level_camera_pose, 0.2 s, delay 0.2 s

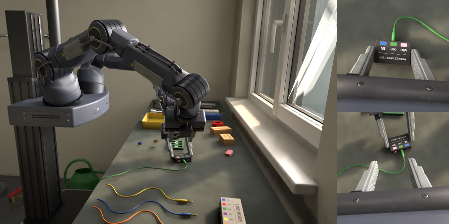R 43 273 764, -6 76 64, 100 0 9, 50. L 52 370 862, 18 71 -68, -96 0 -27, 59. Camera 391, 0 24 97, 100 -2 0
R511568441494576564600500509050 L513592465518571432404500473059

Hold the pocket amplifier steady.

L516593463535571439413500450050
